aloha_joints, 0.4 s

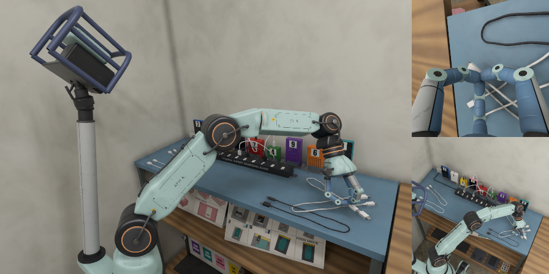R joints 38 33 59 -24 78 -87, 416 -465 39, -31 -42 -85, 48 70 -53, 2, tips 0 -8 131, 9 3 133, -9 3 133. Torso joints 69. Base. Camera -294 -567 527, 69 64 -34, 65 -75 -11
[0.664, 0.575, 1.037, -0.422, 1.356, -1.519, 0.01, 0.000, -0.008, 0.131, 0.009, 0.003, 0.133, -0.009, 0.003, 0.133, 0.069, 0.000, 0.000, 0.000]

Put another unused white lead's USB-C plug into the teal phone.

[0.675, 0.555, 1.019, -0.402, 1.370, -1.522, 0.00, 0.000, -0.006, 0.130, 0.003, 0.002, 0.129, -0.003, 0.001, 0.129, 0.069, 0.000, 0.000, 0.000]
